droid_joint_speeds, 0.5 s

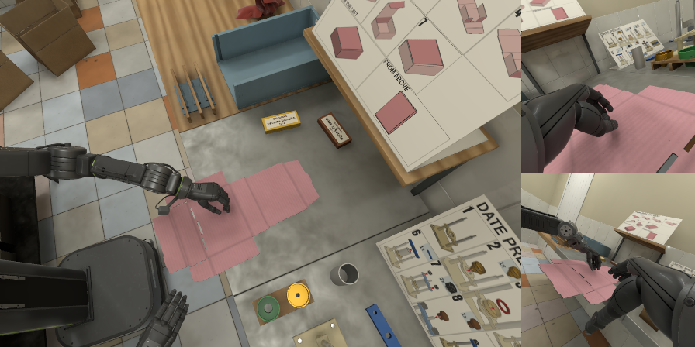R joints 3 53 -5 112 98 -43 -26, 486 -224 916, 20 55 -81, 72 48 50, 81, tips 13 -10 103, 18 89 104, 3 90 105, -11 90 102, -24 88 86. L joints 41 10 -41 74 25 -40 35, 668 -10 850, 25 -44 -86, -93 12 -34, 10, tips 13 -31 104, 17 -60 105, 4 -48 105, -10 -48 102, -23 -50 92. Torso joints 688. Base. Camera 724 -269 1641, 11 39 -92, 95 -31 -2

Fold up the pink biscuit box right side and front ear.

[0.00, 0.00, 0.00, 0.00, 0.00, 0.00, 0.00, 0.00, 0.000, 0.000, 0.000, 0.000, 0.000, 0.000, 0.000, 0.000, 0.000, 0.000, 0.000, 0.000, 0.000, 0.000, 0.000, 0.05, -0.06, -0.02, -0.24, 0.07, 0.17, -0.11, 0.93, 0.000, 0.000, 0.000, 0.000, 0.015, 0.000, 0.000, 0.000, 0.000, 0.000, 0.000, 0.000, 0.000, 0.000, 0.000, 0.000, 0.000, 0.000, 0.000]
